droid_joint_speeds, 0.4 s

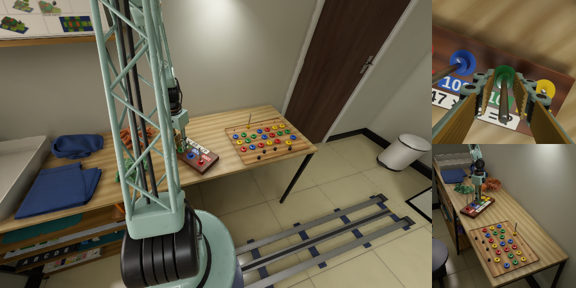R joints 98 33 130 0 17 -143, -51 -568 68, 0 0 -100, 71 -70 0, 35. Torso joints 54. Base. Head -108 44. Camera -45 132 727, -22 -69 -69, -95 31 0

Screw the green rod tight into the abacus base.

[0.00, 0.00, 0.00, -0.01, 0.00, -0.76, 0.89, 0.000, 0.000, 0.000, 0.000, 0.00, 0.00]
